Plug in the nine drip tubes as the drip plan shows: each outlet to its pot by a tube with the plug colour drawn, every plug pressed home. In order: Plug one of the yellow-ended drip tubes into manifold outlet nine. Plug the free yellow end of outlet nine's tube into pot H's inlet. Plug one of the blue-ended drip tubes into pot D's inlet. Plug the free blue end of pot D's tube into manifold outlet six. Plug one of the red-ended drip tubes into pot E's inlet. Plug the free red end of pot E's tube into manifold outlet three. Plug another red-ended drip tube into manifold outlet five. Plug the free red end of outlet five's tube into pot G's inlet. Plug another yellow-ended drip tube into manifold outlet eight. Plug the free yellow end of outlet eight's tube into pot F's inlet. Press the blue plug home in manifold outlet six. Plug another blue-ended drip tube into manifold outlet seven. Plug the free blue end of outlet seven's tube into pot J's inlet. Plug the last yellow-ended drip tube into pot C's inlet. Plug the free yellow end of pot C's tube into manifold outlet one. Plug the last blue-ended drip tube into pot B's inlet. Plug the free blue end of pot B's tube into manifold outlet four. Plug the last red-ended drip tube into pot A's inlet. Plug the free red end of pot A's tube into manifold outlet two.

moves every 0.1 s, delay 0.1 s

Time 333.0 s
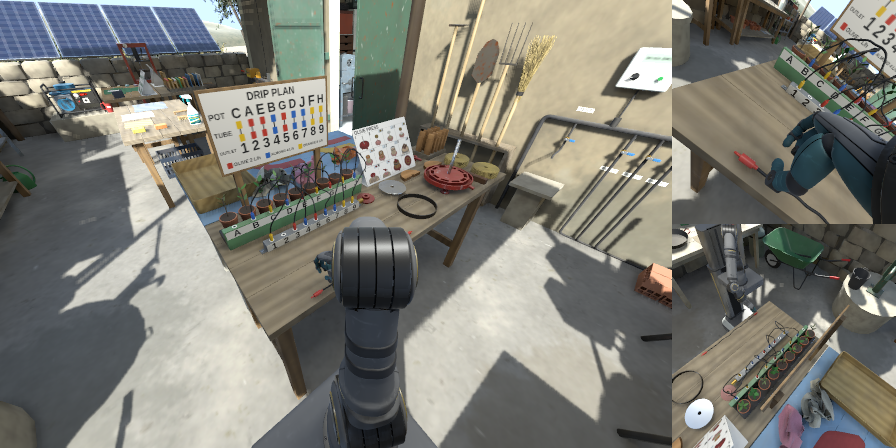C540 R490645365485598487437501578011t514522590i514556592m505536562e510549293 E461539

R492534496
R492534496
R494531496500500501500
R495527496
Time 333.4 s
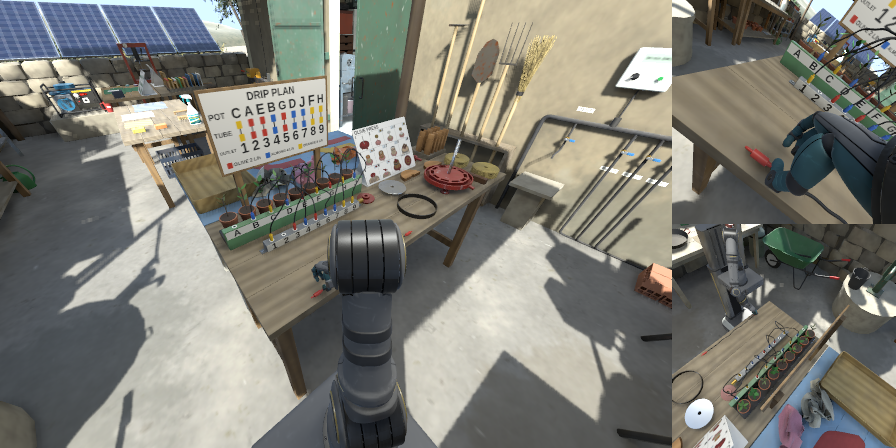C540 R488655363484598487436500577011t514522590i514556592m505536562e509552300 E461539

R496521497
R497516498
R498510499
hold
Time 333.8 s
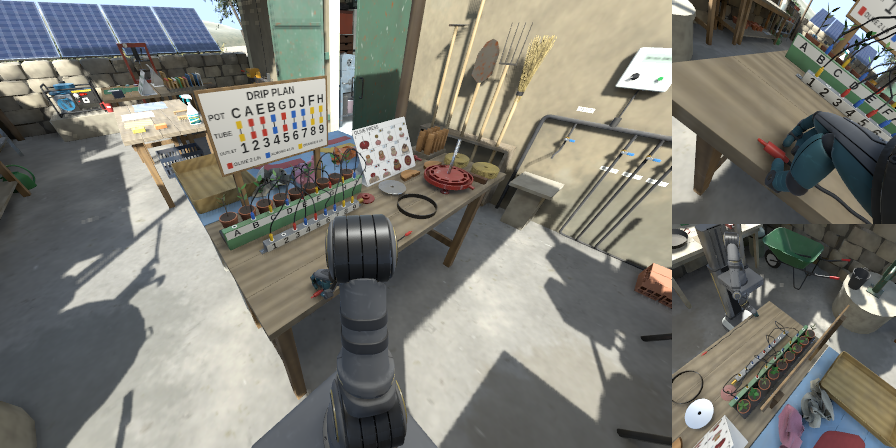C540 R486663362484598487436500577011t514522590i514556592m505536562e508554305 E461539

R500502500
hold
hold
Rt500502500i500497500
Rt500505500i500495500
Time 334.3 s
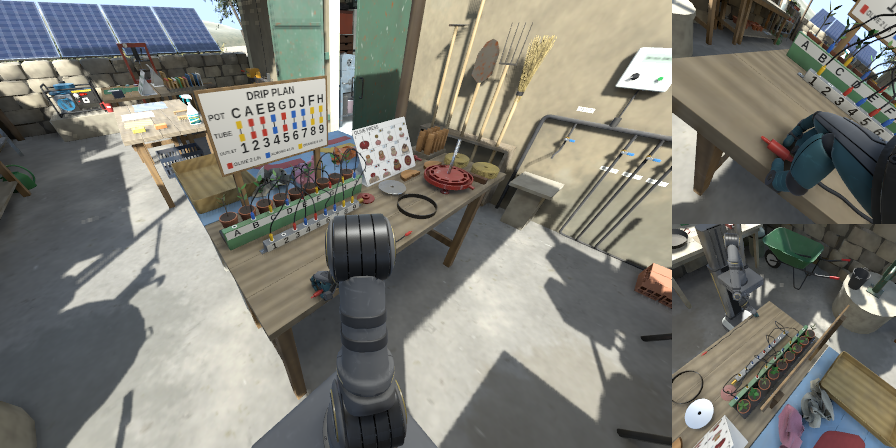C540 R486664362484598487436500577011t514522590i514556592m505536562e508555306 E461539

R500501500
Ri500495500
Ri500495500
Rt500501500
